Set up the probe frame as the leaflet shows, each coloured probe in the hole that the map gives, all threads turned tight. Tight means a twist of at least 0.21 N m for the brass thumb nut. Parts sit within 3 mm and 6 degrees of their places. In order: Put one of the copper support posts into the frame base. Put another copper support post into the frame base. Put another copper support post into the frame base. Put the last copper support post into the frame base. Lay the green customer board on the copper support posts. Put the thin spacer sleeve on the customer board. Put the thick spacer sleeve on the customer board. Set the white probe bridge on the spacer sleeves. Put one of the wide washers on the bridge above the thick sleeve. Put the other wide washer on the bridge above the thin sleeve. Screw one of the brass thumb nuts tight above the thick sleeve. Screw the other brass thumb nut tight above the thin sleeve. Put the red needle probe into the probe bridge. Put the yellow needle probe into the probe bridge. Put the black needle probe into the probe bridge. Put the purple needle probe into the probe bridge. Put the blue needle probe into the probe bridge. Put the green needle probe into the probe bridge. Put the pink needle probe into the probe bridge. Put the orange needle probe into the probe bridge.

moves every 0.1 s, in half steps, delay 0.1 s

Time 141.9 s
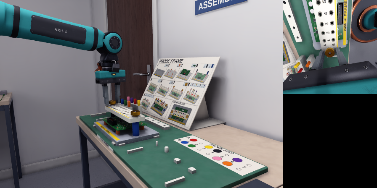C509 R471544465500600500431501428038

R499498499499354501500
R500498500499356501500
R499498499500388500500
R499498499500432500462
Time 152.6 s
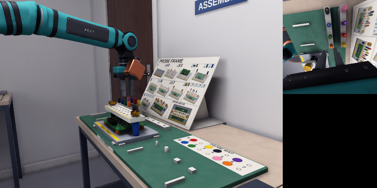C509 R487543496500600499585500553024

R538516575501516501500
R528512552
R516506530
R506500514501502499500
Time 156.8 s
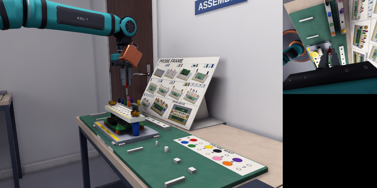C509 R484528478500600501589500546011

R468494401
R475510426
R483524450
R487532467
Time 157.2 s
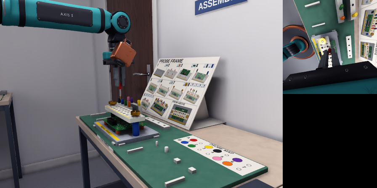C509 R479528461500600500589500546011

R492524479
hold
hold
R499500499
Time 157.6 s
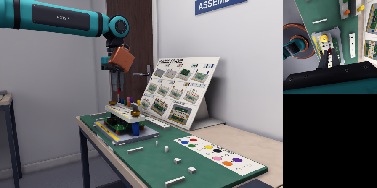C509 R478531459500600500589500546011

hold
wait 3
R499508499
R499518499
R499528499
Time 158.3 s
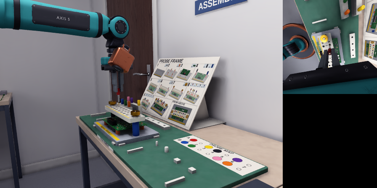C509 R478532459500600500589500546011

R499534499
R499538499
R499540499
R499538499
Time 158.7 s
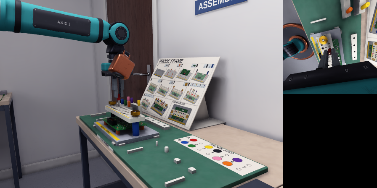C509 R478539459500600500589500546011

R499534499
R499524499
hold
hold
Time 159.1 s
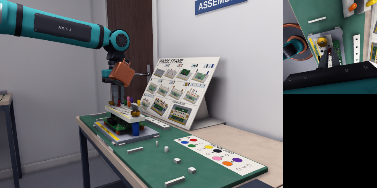C509 R478543459500600500589500546011

hold
R499500499500500500510
R499500499500500500507
hold
hold
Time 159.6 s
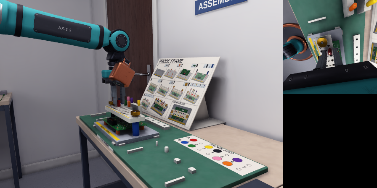C509 R478544459500600500589500546018

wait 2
R499482499
R499466499
R499448499
R500446506
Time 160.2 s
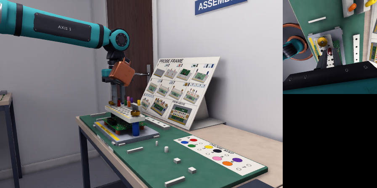C509 R478541459500600500589500546018

R519466542
R539492582500500500505
R553516611
R557528619
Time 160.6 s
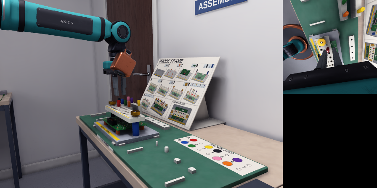C509 R480535464500600500589500546022

R555532618
R552532615
R549532607
R544528594
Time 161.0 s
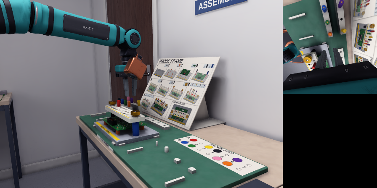C509 R491541485500600500589500546023

R535520572
R525514553
R513506531
hold
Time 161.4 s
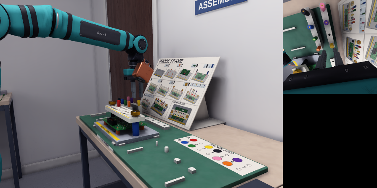C509 R496545496500600500589500546023

hold
hold
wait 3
R500510497
R499522499
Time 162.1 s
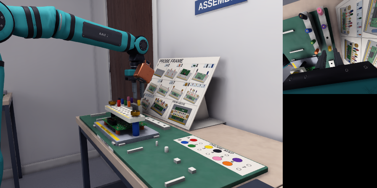C509 R497545498500600500589500546023

R499532499
R499532499
R499522499
hold
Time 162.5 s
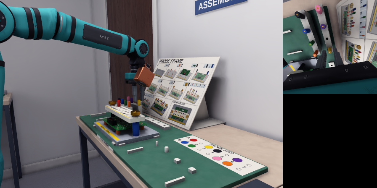C509 R497550498500600500589500546023

hold
hold
R500498497500500500477
hold
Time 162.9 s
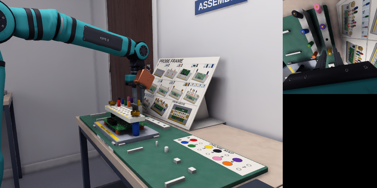C509 R497551498500600500589500546023

hold
R499498499
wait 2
R499482499
R499462499
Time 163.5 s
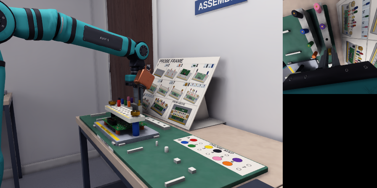C509 R497551498500600500589500546011

R499430499
R498410493
R490412469
R482426440
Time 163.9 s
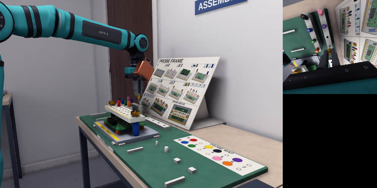C509 R497541498500600500589500546011

R473448408
R468466384
R464476370
R463480366
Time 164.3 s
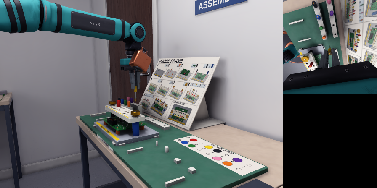C509 R492532481500600501589500546011

R461482365
R461484367
R463488380
R470494397
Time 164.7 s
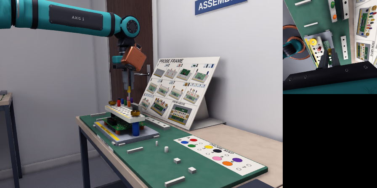C509 R486530460500600501589500546011

R476502422
R485508443
R490508466
R494504483
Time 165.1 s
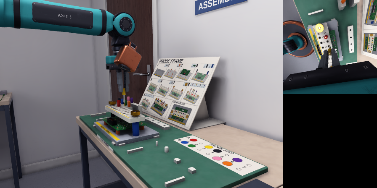C509 R484531450500600500589500546011

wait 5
R499498499
R499500499
R499508499
R499518499
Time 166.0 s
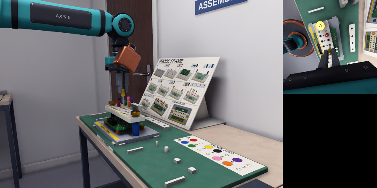C509 R483532449500600500589500546011

R499528499
R499532499
R497536500
R497540500
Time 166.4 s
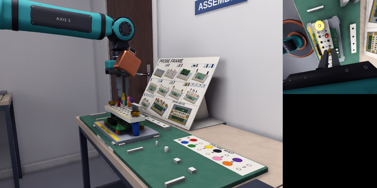C509 R483536449500600500589500546011

R499538499
R499534499
R499524499
hold
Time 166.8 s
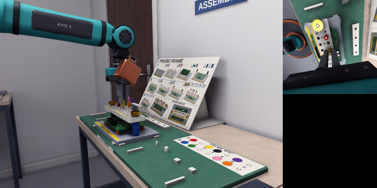C509 R483542449500600500589500546011

hold
hold
R499500499500500500510
R499500499500500500507
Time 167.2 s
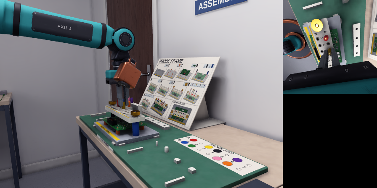C509 R483543449500600500589500546019

hold
hold
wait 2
R497480500
R497464503
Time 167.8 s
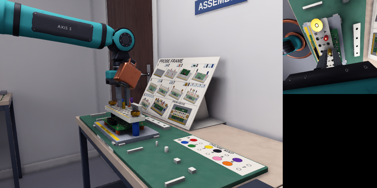C509 R483543449500600500589500546018

R495446514
R494444533
R489462566
R485488594500500500505
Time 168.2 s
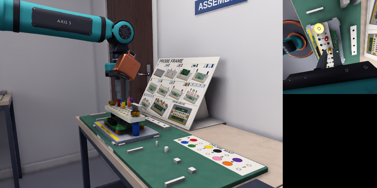C509 R483535453500600500589500546018

R480508617
R478516628
R478520634
R478522634
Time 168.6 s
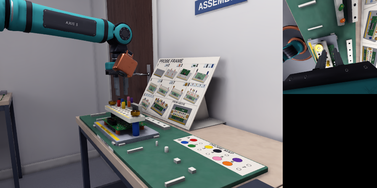C509 R480537470500600499589500546023

R478522634
R478522634
R477522636
R478522634
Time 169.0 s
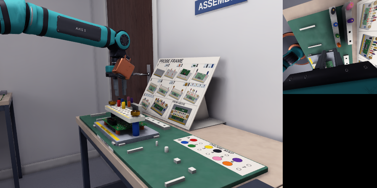C509 R476541494500600499589500546023

R479520624
R483518611
R486514587
R489510563
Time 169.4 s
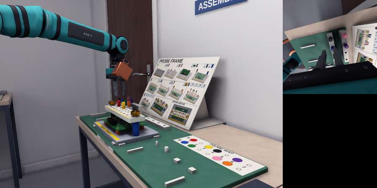C509 R473544513500600499589500546023

R493504534
R496500516
hold
hold
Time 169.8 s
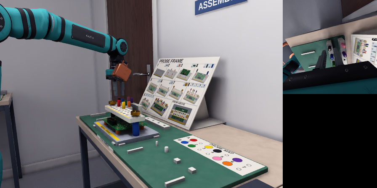C509 R473545518500600500589500546023

hold
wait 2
R498510496
R498522496
R497532497
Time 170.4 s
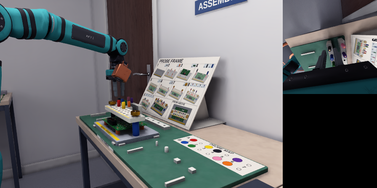C509 R473547518500600500589500546023

R497530497
R499520499
hold
R500502497
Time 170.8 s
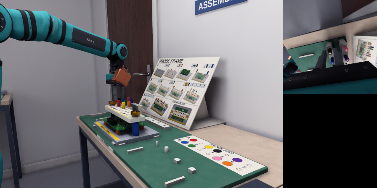C509 R472551518500600500589500546023

hold
R500498497500500500477
hold
hold
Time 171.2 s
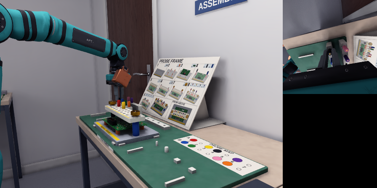C509 R472551518500600500589500546011

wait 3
R499480499
R499458499
R500424497
R500400492
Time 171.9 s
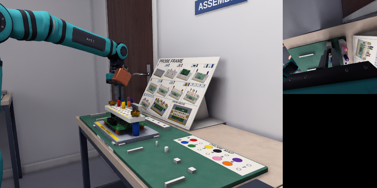C509 R472549518500600500589500546011

R504400471
R509414443
R516440409
R520456380
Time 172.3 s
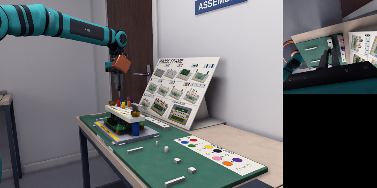C509 R473535515500600500589500546011

R521468365
R523472359
R523476356
R524476354
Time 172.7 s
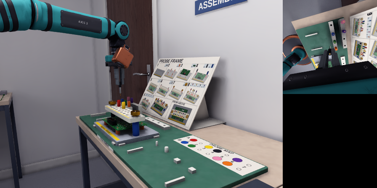C509 R477528492500600500589500546011

R524476354
R523478356
R524482357
R523486359
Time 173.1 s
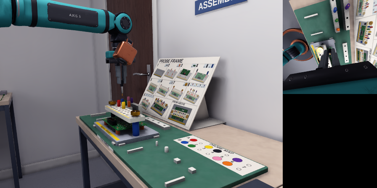C509 R481525472500600501589500546011

R521492373
R518498392
R513514420
R507530444
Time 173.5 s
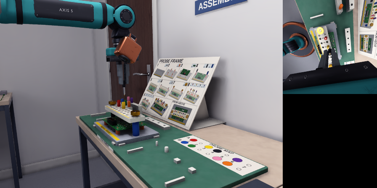C509 R485524450500600501589500546011

R504542466
R502540480
R501530487
R500514494
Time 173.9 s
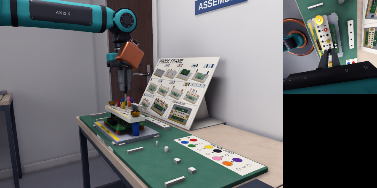C509 R486529444500600500589500546011

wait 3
R499498499
hold
hold
R499508499
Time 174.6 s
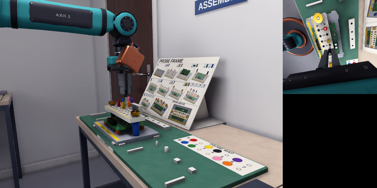C509 R486531444500600500589500546011

R499518499
R499528499
R497534500
R497538500
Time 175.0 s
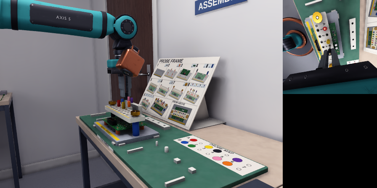C509 R486535444500600500589500546011

R497540500
R499538499
R499534499
R499524499
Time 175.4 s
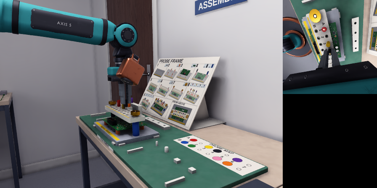C509 R486542444500600500589500546011

hold
hold
hold
R499500499500500500510
R499500499500500500507
